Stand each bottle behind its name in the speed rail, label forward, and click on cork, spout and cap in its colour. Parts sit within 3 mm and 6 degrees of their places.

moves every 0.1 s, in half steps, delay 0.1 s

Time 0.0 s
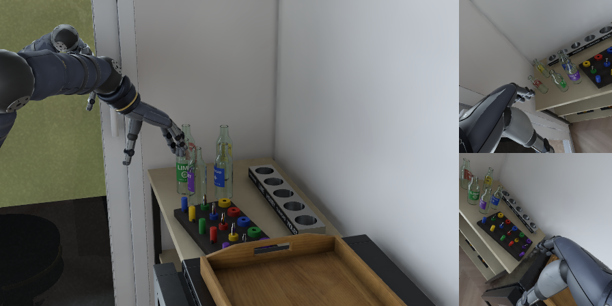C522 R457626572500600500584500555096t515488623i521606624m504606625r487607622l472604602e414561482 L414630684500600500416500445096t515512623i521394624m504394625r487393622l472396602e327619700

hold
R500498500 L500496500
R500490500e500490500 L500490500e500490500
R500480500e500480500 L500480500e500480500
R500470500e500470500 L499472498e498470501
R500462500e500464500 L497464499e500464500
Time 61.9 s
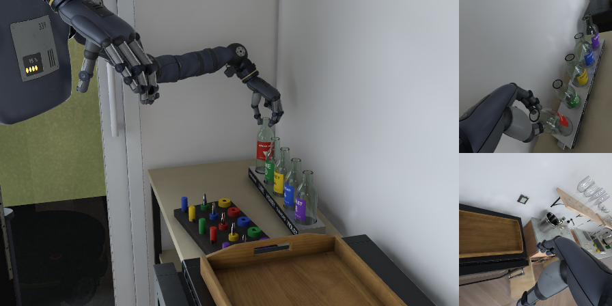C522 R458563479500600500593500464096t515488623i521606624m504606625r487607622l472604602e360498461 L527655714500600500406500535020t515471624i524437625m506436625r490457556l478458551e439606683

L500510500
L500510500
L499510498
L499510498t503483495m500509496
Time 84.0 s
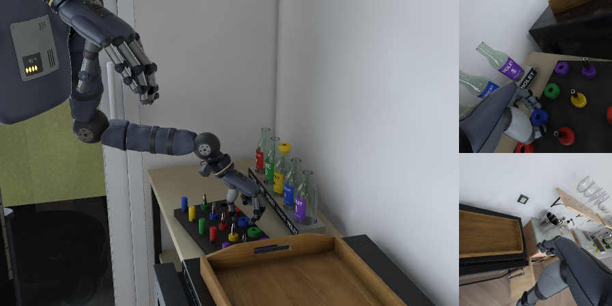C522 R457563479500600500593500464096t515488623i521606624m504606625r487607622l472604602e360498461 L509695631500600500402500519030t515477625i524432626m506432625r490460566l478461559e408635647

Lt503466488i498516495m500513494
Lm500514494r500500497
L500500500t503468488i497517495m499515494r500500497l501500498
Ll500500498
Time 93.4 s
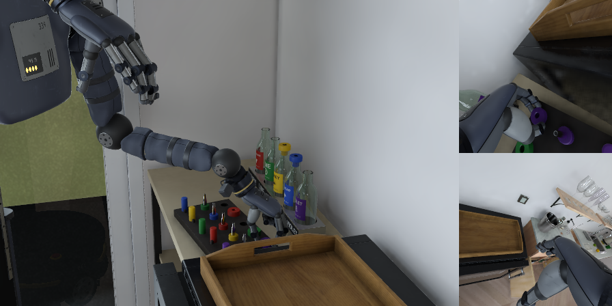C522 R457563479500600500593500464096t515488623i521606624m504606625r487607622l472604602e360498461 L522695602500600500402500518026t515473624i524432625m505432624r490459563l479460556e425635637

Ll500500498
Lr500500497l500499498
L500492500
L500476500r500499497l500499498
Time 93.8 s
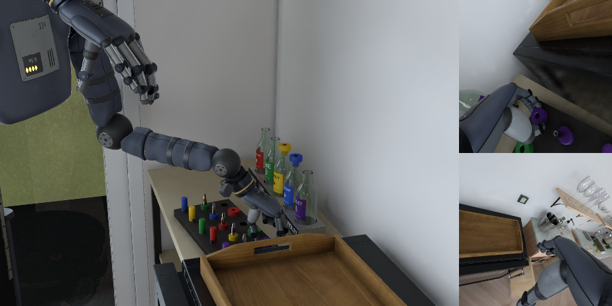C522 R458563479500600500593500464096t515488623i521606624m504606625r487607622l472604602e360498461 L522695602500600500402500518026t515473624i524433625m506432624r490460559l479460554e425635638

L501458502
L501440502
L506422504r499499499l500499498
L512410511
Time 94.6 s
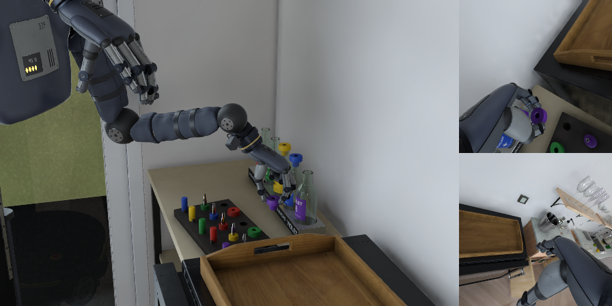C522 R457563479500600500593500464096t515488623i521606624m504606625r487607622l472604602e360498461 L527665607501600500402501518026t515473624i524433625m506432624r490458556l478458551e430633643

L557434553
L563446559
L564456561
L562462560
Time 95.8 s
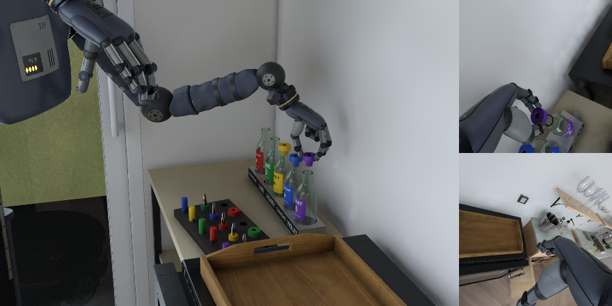C522 R457563479500600500593500464096t515488623i521606624m504606625r487607622l472604602e360498461 L550648629500600500402500518026t515473624i524433625m506432624r490457556l478458551e452621651

L496516499
L496520499
L498518501
L500514500
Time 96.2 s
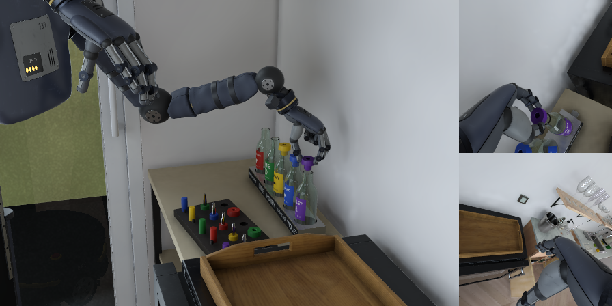C522 R458563479500600500593500464096t515488623i521606624m504606625r487607622l472604602e360498461 L550651629500600500402500518026t515473624i524433625m506432624r490457556l478458551e451622651

L500514500
L500518500
L500522500
L500524500501500502500
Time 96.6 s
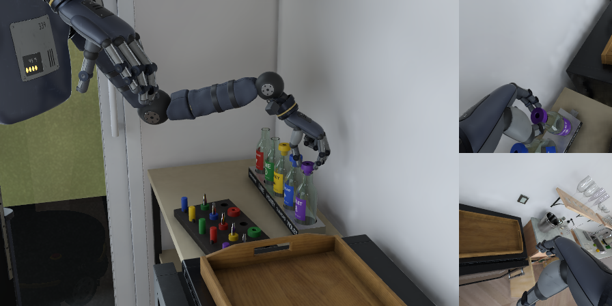C522 R458563479500600500593500464096t515488623i521606624m504606625r487607622l472604602e360498461 L550654629500600500402500518026t515473624i524433625m506432624r490457556l478458551e450623651

L498522501
L498520501
L496524501
L497530503501500504500
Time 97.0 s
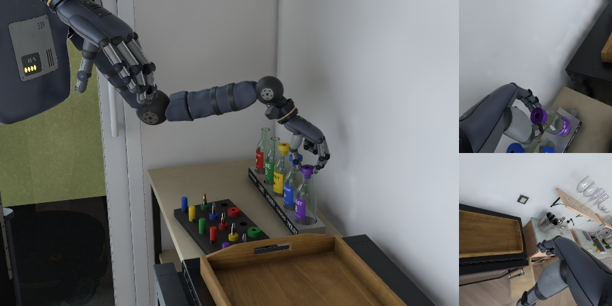C522 R457563479500600500593500465096t515488623i521606624m504606625r487607622l472604602e360498461 L550657629501600500402501518026t515473624i524433625m506432624r490457556l478458551e450623650

L499536503500502506500
L497542503
L495546504502500508500
hold
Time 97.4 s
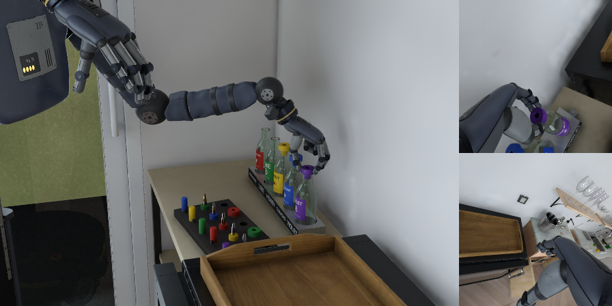C522 R456563479500600500593500464096t515488623i521606624m504606625r487607622l472604602e360498461 L550657629501600500402501518025t515473624i524433625m506432624r490457556l478458551e450623650

hold
hold
L496532501500500506500
L496520501499500504500
L498512501501500502500
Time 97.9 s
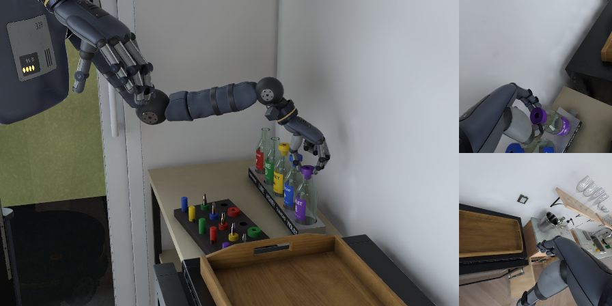C522 R456563479500600500593500464096t515488623i521606624m504606625r487607622l472604602e360498461 L550657629501600500402501518025t514473624i524433625m506432624r490457556l478458551e450623650

L500504500t503472490i498513496m500513496
L500502500t501490498i499505499m500504499
L500502500t500501500i500499500m500499500
L498502501t500502500i500498500m500498500
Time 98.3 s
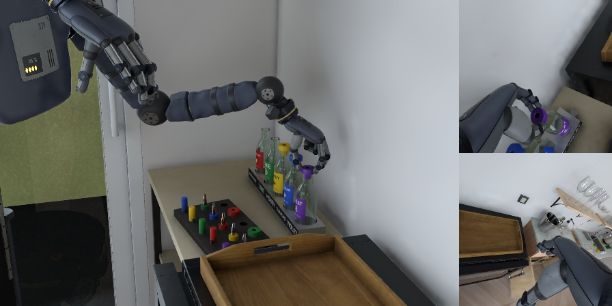C522 R457563479500600500593500464096t515488623i521606624m504606625r487607622l472604602e360499461 L550657629500600500402500518026t514473624i524433625m506431624r490457556l478458551e450623650

L498500501t500499500i500501500m500500499
L498486501t500500499i500499500m500500499
L498470501t500507500i500494500m500494500r500500501l500500501
L491458497t501511500i499489500m500488501r500500503l500502504
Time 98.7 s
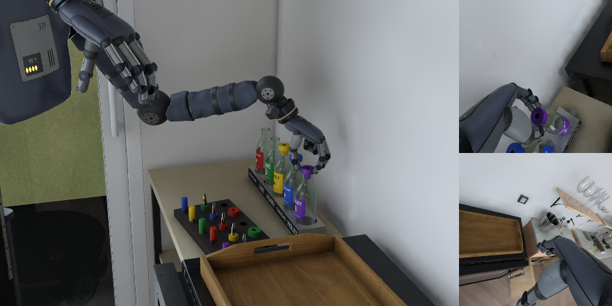C522 R458563479500600500593500464096t515488623i521606624m504606625r487607622l472604602e360498461 L549656629499600500402499518030t514476624i524431625m506430624r490457556l478458551e450623650

L477460493i499491500r500501503l501503504
L453484484t501504500i500496500m500497501r500502506l500501504
L434510477m500502500r500501504l500500502
L421532471i500501500r500500504l500500502
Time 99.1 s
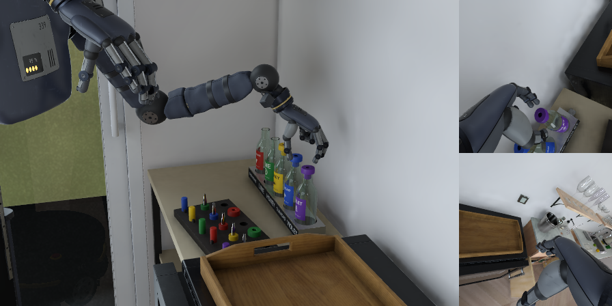C522 R458563479500600500593500464096t515488623i521606624m504606625r487607622l472604602e360498461 L545649627500600500402500518051t515485624i524421625m506419625r490459560l478461555e447624652

L419544472r500500502
L422556473r500500502l501500502
L429566475500502500500r500500502
L438576478r500500502l500500502
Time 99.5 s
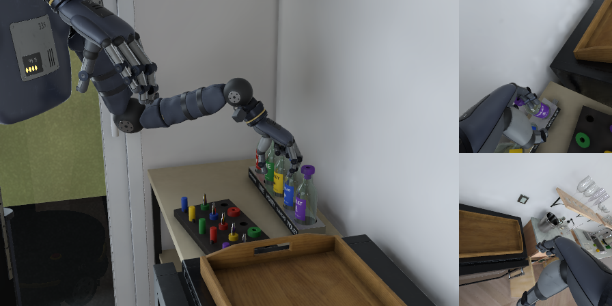C522 R457563479500600500593500464096t515488623i521606624m504606625r487607622l472604602e360498461 L528658621500600500402500518048t515485624i524422625m506421625r490459564l478461557e432630652

L451584484l500500502
L467588490r500501501
L479586492
L488568495
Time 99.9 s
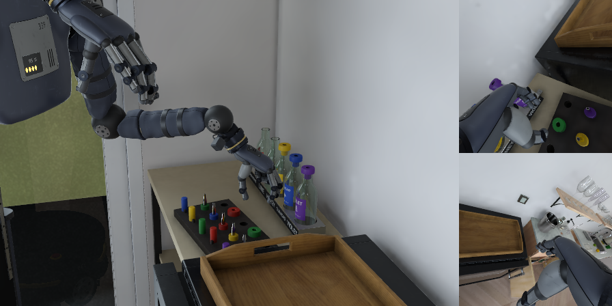C522 R457563479500600500593500464096t515488623i521606624m504606625r487607622l472604602e360498461 L517675618500600500402500519048t515485624i524422625m506422625r490459566l478461559e419633651

L496546499
L500522500
L500508500
hold
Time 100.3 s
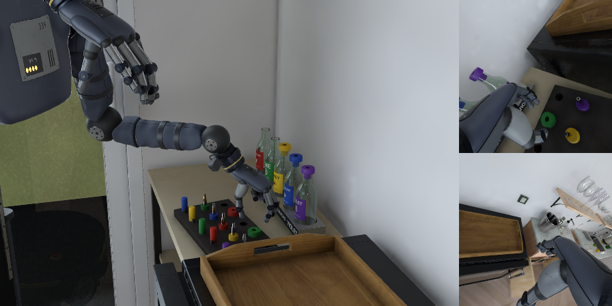C522 R458563479500600500593500464096t515488623i521606624m504606625r487607622l472604602e360498461 L516686617500600500402500519048t515485624i524422625m506422625r490460566l478460559e417634649

hold
L500508500
L500520500
L500532500
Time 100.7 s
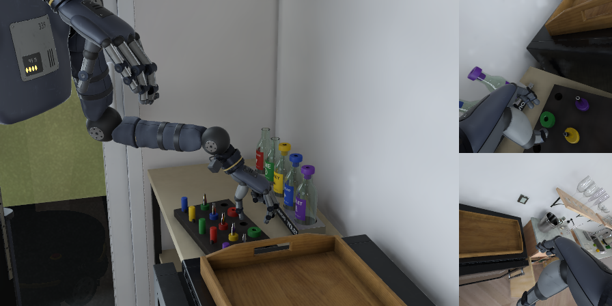C522 R457563479500600500593500464096t515488623i521606624m504606625r487607622l472604602e360498461 L516687617500600500402500519048t515485624i524422625m506422625r490460566l478460559e417634649

L500538500t500496500i500504500m500504500
L500534500t500495500i500505500
L500526500i500505500m500504500
L500514500t500496500i500505500m500504500
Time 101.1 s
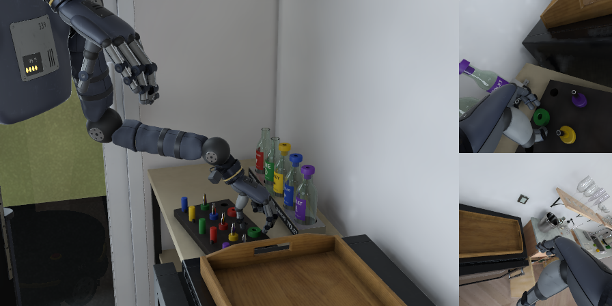C522 R458563479500600500593500464096t515488623i521606624m504606625r487607622l472604602e360498461 L516694617500600500402500519041t515481624i524426625m506425625r490460566l478460559e417634647

Lt500497500i500505500m500504500
Lt500497500i500505500m500504500
Lt500497500i500505500m500504500
Lt500497500i500505500m500504500
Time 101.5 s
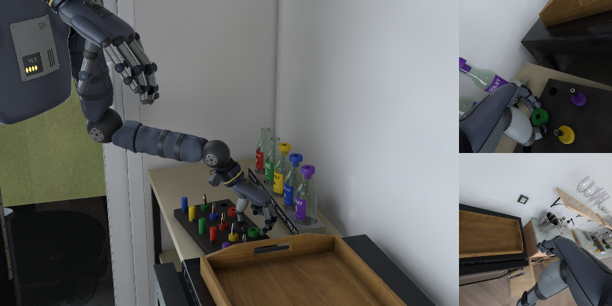C522 R457563479500600500593500464096t515488623i521606624m504606625r487607622l472604602e360498461 L516695617500600500402500519033t515478624i524431625m506430625r490460566l478460559e417635647

Lt500501500i500501500m500504500
Li500499500m500504500
Lm500504500
Lt501485497i499508498m500504498r500500499l501500499
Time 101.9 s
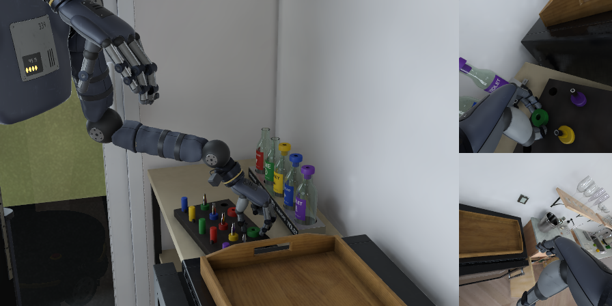C522 R458563479500600500593500464096t515488623i521606624m504606625r487607622l472604602e360498461 L516695617500600500402500519031t515479624i524432626m506434625r490460566l478460559e417635647

Lt502473493i498514496m500509496r500500497l501500497
Lt501481495i499510497m500506497
Lt501480495i499511497m500509497r500500497
L500498500t502475492i498514496m500512495r500500497l500500498
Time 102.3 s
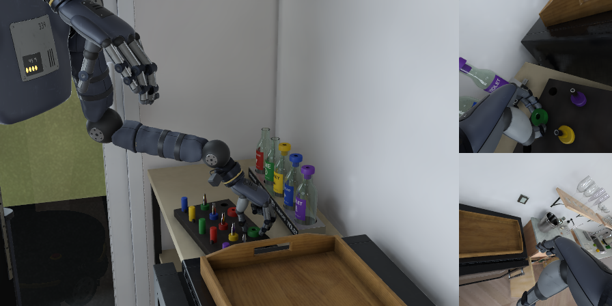C522 R458563479500600500593500464096t515488623i521606624m504606625r487607622l472604602e360498461 L516695617500600500402500519027t515476624i524434625m506433625r490460563l479460557e417635647

L500484500t502474492l500500498
L499464503t503472491i498515496m499513495r500500497l500500498
L499444515t503471491m499514495r500500497l500499498
L498432532t503471490i498516495l500499498
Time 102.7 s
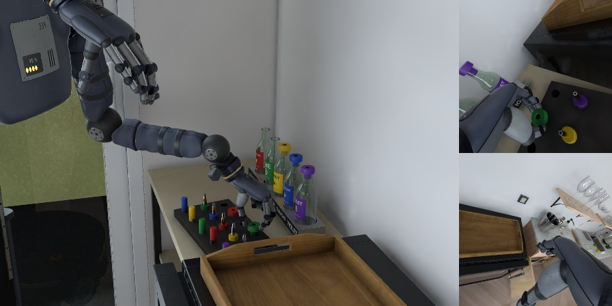C522 R458563479500600500593500464096t515488623i521606624m504606625r487607622l472604602e360498461 L516690618500600500402500519026t515476624i524435625m506434625r490460560l479460554e417634648

L495430556t503470490r500499497l500499498
L494434578t504468488i497516494m500515493l500499498
L492444593t504466487i497518494m499516493e487474563
L494450599t504464486i496519493m499517492r499499499l500499499
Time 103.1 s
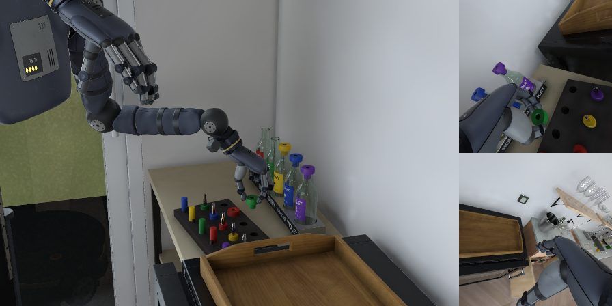C522 R457563479500600500593500464096t515488623i521606624m504606625r487607622l472604602e360498461 L515676631500600500402500519026t515476624i525435625m507434625r490459557l478459552e415631658

L497452600t504463485
L502452598r500499499
L511454597r500498499
L519454597
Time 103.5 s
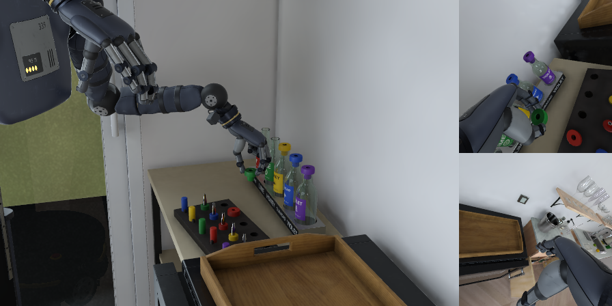C522 R457563479500600500593500464096t515488623i521606624m504606625r487607622l472604602e360498461 L514666652500600500402500519026t515475624i523435625m506434625r490458556l478458551e413624672

L528454594
L536454591
L544454589
L547454588
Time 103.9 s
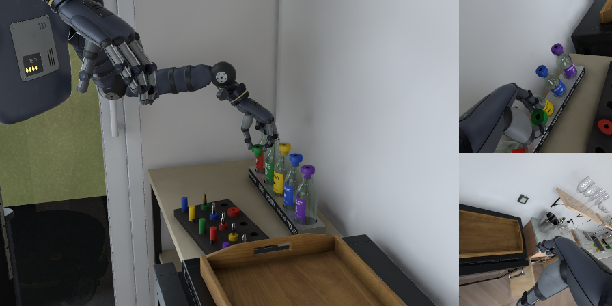C522 R457563479500600500593500464096t515488623i521606624m504606625r487607622l472604602e360498461 L521656672500600500402500519026t515475624i523435625m506434625r490457556l478458551e418615682

L549458585
L547466579
L537480562
L524494541
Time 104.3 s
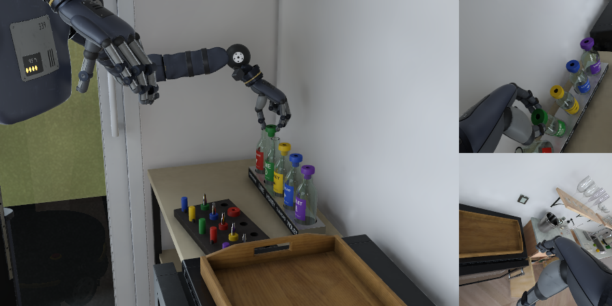C522 R458563479500600500593500464096t515488623i521606624m504606625r487607622l472604602e360498461 L531648689500600500402500519026t515475624i523435625m506434625r490457556l478458551e428607687

L511500520
hold
L500500500
hold
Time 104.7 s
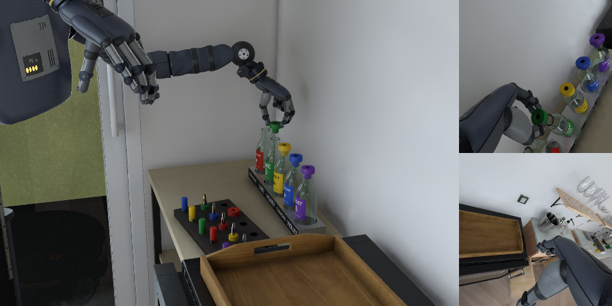C522 R458563479500600500593500464096t515488623i521606624m504606625r487607622l472604602e360498461 L533648693500600500402500519026t515475624i523435625m506434625r490457556l478458551e432605688

L500502500
L499508498
L499516496
L499518496
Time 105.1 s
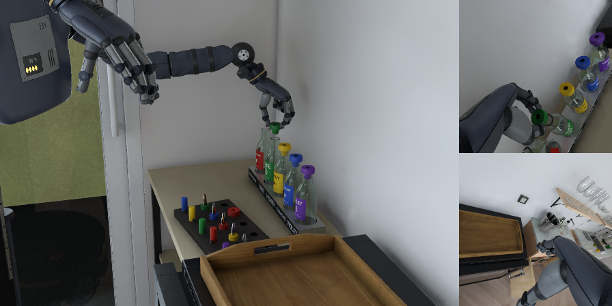C522 R458563479500600500593500464096t515488623i521606624m504606625r487607622l472604602e360498461 L533649693500600500402500519026t515475624i523435625m506434625r490457556l478458551e432605688

L501516497
L499514498
L499514498
L500520500
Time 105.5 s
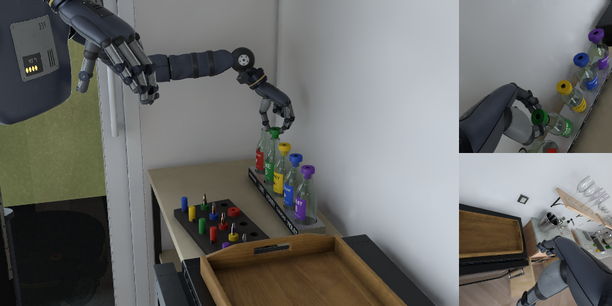C522 R458563479500600500593500464096t515488623i521606624m504606625r487607622l472604602e360498461 L533652692500600500402500519026t515475624i523435625m506434625r490457556l478458551e432606687

L500522500
L500522500498500501500
L498520501
L498520501501500502500
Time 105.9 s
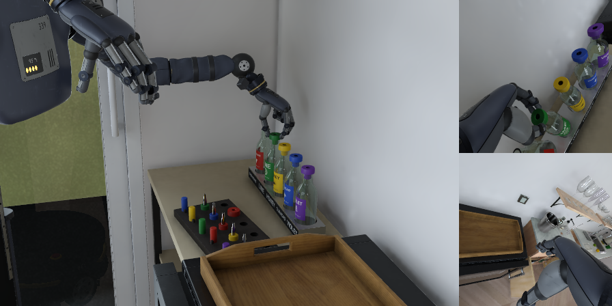C522 R457563479500600500593500464096t515488623i521606624m504606625r487607622l472604602e360498461 L534656692500600499402500519026t515475624i523435625m506434625r490457556l478458551e432607685

L496526501
L497532503499500504500
L495538504
L495544504498500507500
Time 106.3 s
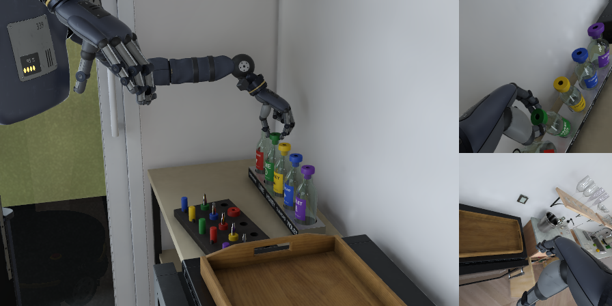C522 R457563478500600500593500464096t515488623i521606624m504606625r487607622l472604602e360498461 L534657692500600500402500518026t515476624i523435625m506435624r490457556l478458551e433608685

L493548504
L493546504
hold
hold
L494534502499500504500
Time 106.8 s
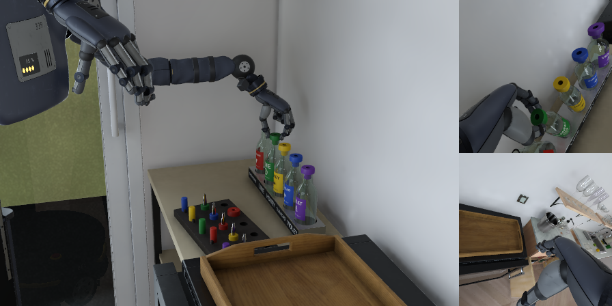C522 R456563478500600500593500464096t515488623i521606624m504606625r487607622l472604602e360498461 L534657692500600499402500518026t515476624i523436625m506435624r490457556l478458551e434608685

L496520501501500504500
L496512501501500502500
L498506501t503471491i499514496m500512496
L498504501t501490498i500505499m500504499
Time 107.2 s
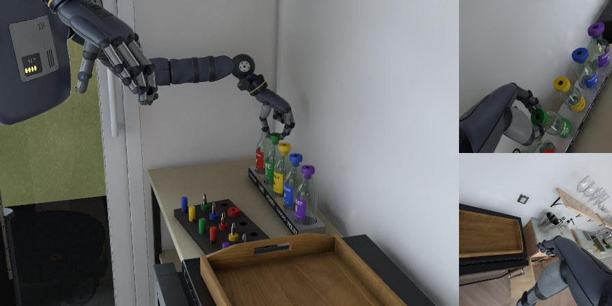C522 R457563479500600500593500464096t515488623i521606624m504606625r487607622l472604602e360499461 L534657692500600500402500518026t515476624i523435625m505435624r490457556l478458551e433608685

L498502501t500501500i500499500m500499500
Lt500502500i499498500m500498500
L498500501t500500499i499500500m500500499
L500486500t500500499i499499500m500499500
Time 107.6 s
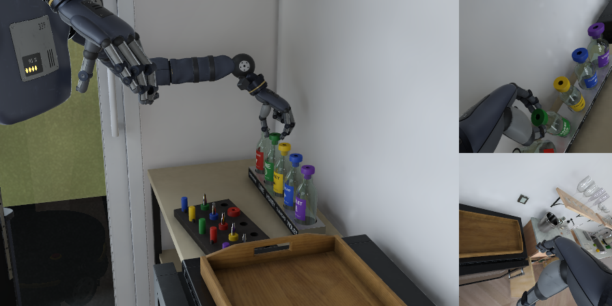C522 R457563479500600500593500464096t515488623i521606624m504606625r487607622l472604602e360499461 L533657692500600500402500518031t515478624i523433625m506432625r490457556l478458551e433607685

L497468497502496499500t500505500i500493500m500494500r500501501l500501501
L491458486501488497500t500509500i500488499m500488500r500501502l500500503
L480464471500482500500t500507501i501490500m500491501r500502506l500501504
L464484447501472502500t500503501r500501504l501502506e460528486
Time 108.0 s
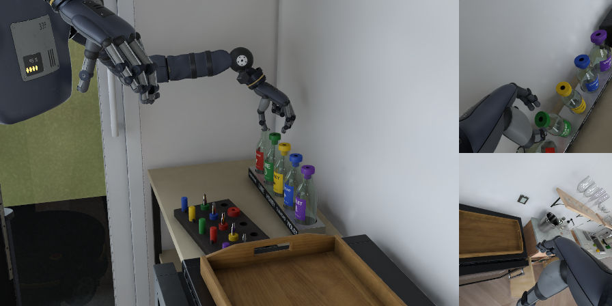C522 R458563479500600500593500464096t515488623i521606624m504606625r487607622l472604602e360498461 L532650690500600500401500513045t515484624i523425625m506424624r490458557l478458553e430607687

L453504427501464502500r500501507
L446520417500460500500t501499500m501500500l500500502
L446528417500458500500r500501503l500500502
L446534417500456500500r500500502
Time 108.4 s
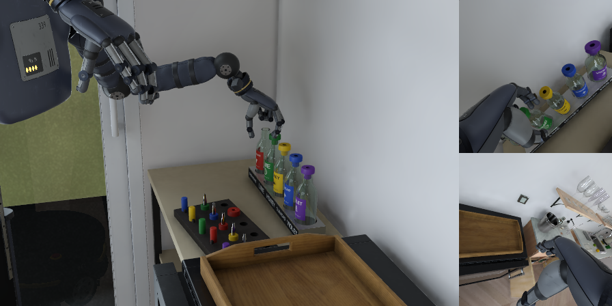C522 R458563479500600500593500464096t515488623i521606624m504606625r487607622l472604602e360498461 L522652675500600500401500487048t515485625i524422626m506422625r490459565l478460558e421615682

L446540419500456500500l501501502
L449546422500458500500
L453554427500458500500
L457566434500458500500
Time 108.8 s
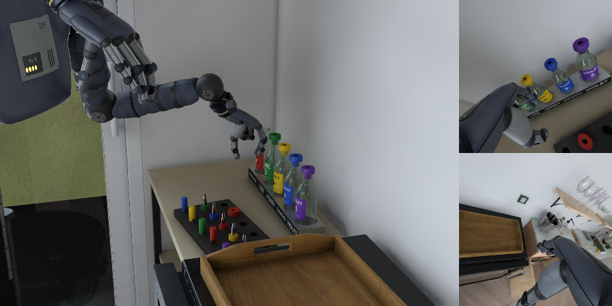C522 R457563479500600500593500464096t515488623i521606624m504606625r487607622l472604602e360498461 L511660658500600500410500456048t515485624i524422626m507422625r490460566l479461560e412627666

L462576443500458500500
L471584457501460502500e486522437
L482584470501464502500e498512463
L491570486500472500500e505508477
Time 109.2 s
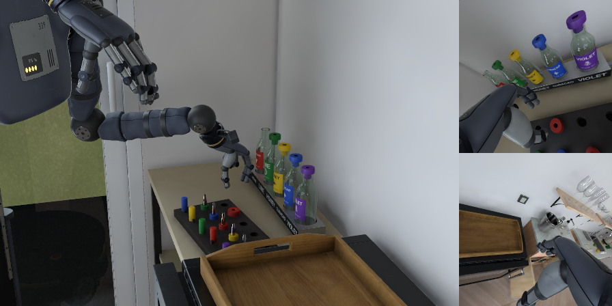C522 R457563479500600500593500464096t515488623i521606624m504606625r487607622l472604602e360498461 L503677647500600500427500431048t515485624i524422626m507422625r490460566l479461560e406634649

L496550495500482500500e506502492
L498526501e505500503
hold
hold
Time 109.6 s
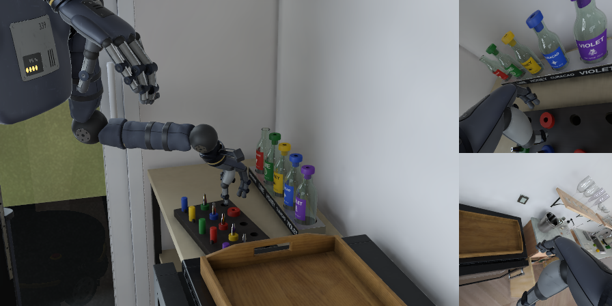C522 R458563479500600500593500464096t515488623i521606624m504606625r487607622l472604602e360498461 L503686646500600500435500424048t515485624i524422626m507422625r490460566l479461560e407635646

hold
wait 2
L501500502
hold
hold
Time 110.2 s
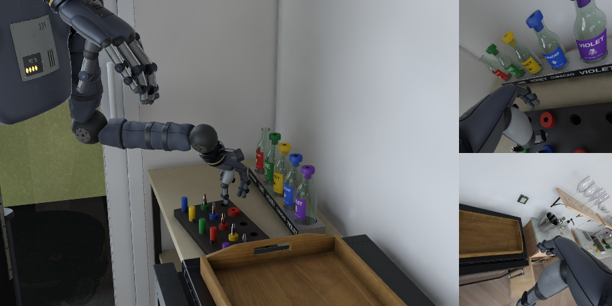C522 R458563479500600500593500464096t515488623i521606624m504606625r487607622l472604602e360499461 L503686646500600500435500424048t515485624i524422626m507422625r490460566l479461560e407635647

hold
L500508500
L500520500
L500532500
L500538500499500498500t500496500i500505500m500504500
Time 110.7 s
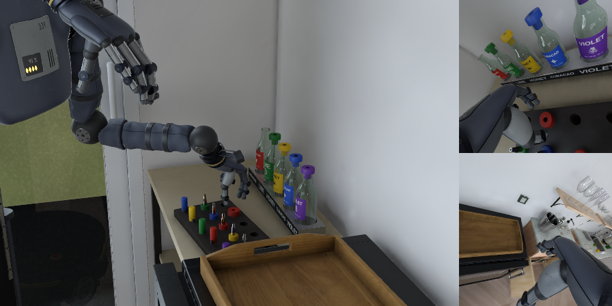C522 R457563479500600500593500464096t515488623i521606624m504606625r487607622l472604602e360499461 L502688646499600500435500424048t515485624i524422626m507422625r490460566l479461560e407635646

L498534501t500495500m500505500
L498526501i500505500m500505500
L500514500t500496500i500506500m500505500
Lt500496500i500506500m500505500
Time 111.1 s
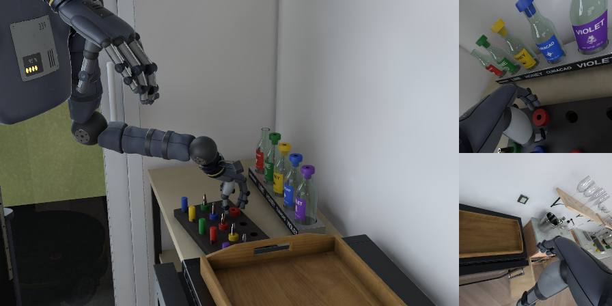C522 R458563479500600500593500464096t515488623i521606624m504606625r487607622l472604602e360499461 L502695646500600500435500424039t515481624i524426626m507426625r490460566l479461560e407635645

Lt500496500i500506500m500505500
Lt500496500i500506500m500505500
Lt500499500i500506500m500505500
Lt500494499i499504499m500503499
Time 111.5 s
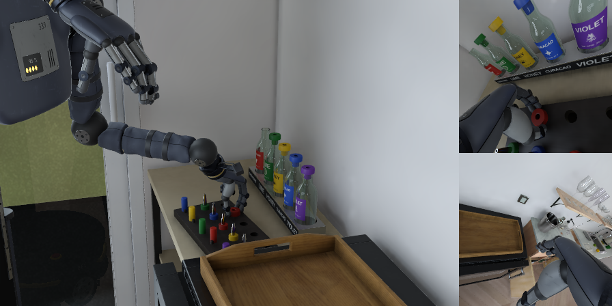C522 R458563479500600500593500464096t515488623i521606624m504606625r487607622l472604602e360499461 L503695646500600500435500424031t515478625i524433626m507432625r490460566l479461560e407635645

Lt501478495i498509497m499508497r500500497l500500498
Lt503465487i498515494m499513493
Lt504462485i498518494m499516493r500500497l501500497
Lt505462484i498520493m499518492r500500497l501499497
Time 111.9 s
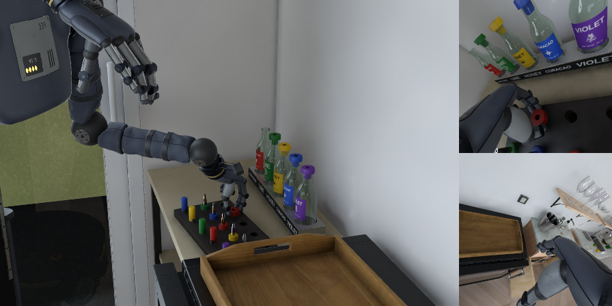C522 R458563479500600500593500464096t515488623i521606624m504606625r487607622l472604602e360499461 L503695646500600500435500424027t515476624i523435625m506433625r490460564l479461558e407635645

Lt504464485i497520493m499519492r500500497
Lr500500497l500500498
L500498500m500519492r500500497l500500498
L500484500
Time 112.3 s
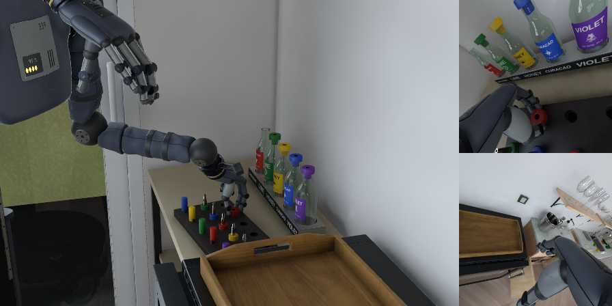C522 R457563479500600500593500464096t515488623i521606624m504606625r487607622l472604602e360499461 L503695646500600500435500424025t515474624i525435625m505433625r490460561l479460555e407635645

L501466502r500499497l500499498
L503446510500498500500
L507432523500496500500e507494521
L515428548500494500500t505464485r499499498l500499498
